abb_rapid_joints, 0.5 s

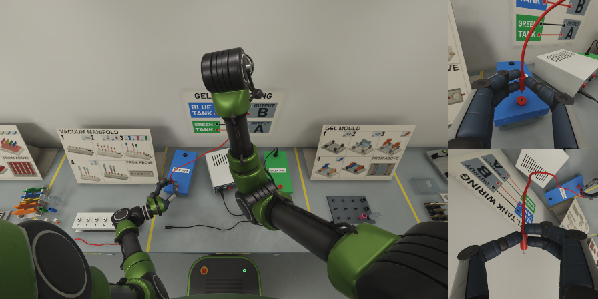R joints -32 34 123 -44 -105 -136, 579 -13 1405, 42 14 -89, -75 61 -26, 3, tips 0 -10 127, 12 9 130, -12 11 131. L joints 38 -11 76 77 -96 -21, 465 233 985, 91 -38 -18, -39 -92 -3, 5, tips 0 10 144, 12 -12 146, -12 -12 146. Torso joints 836. Base. Head 0 57. Camera 103 1 1828, 54 0 -84, 0 -100 0
T_ROB_R: MoveAbsJ [-32.1,33.9,122.7,-43.7,-105.1,-136.1], vmax, fine, tool0;
T_ROB_R: g_MoveTo 3.1;
T_ROB_R: Set_thumb [0.0,-10.0,127.4];
T_ROB_R: Set_index [11.5,9.5,129.7];
T_ROB_R: Set_middle [-11.5,11.0,130.8];
T_ROB_L: MoveAbsJ [37.8,-10.8,76.4,77.1,-96.2,-20.8], vmax, fine, tool0;
T_ROB_L: g_MoveTo 4.7;
T_ROB_L: Set_thumb [0.0,9.8,144.2];
T_ROB_L: Set_index [11.5,-12.3,145.9];
T_ROB_L: Set_middle [-11.5,-11.8,145.7];
Set_torso [836.2];
Set_base [0.0,0.0,0.0];
Set_head [0.0,57.3];

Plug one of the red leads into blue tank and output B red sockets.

T_ROB_R: MoveAbsJ [-33.1,31.6,121.2,-49.0,-103.6,-134.6], vmax, fine, tool0;
T_ROB_R: g_MoveTo 0.0;
T_ROB_R: Set_thumb [0.0,-1.6,122.5];
T_ROB_R: Set_index [11.5,2.4,125.9];
T_ROB_R: Set_middle [-11.5,2.6,125.9];
T_ROB_L: MoveAbsJ [37.2,-9.8,73.5,77.8,-95.6,-21.6], vmax, fine, tool0;
T_ROB_L: g_MoveTo 0.0;
T_ROB_L: Set_thumb [0.0,-4.3,138.2];
T_ROB_L: Set_index [11.5,1.6,139.9];
T_ROB_L: Set_middle [-11.5,0.9,140.0];
Set_base [0.0,0.2,0.0];
Set_head [0.1,57.3];
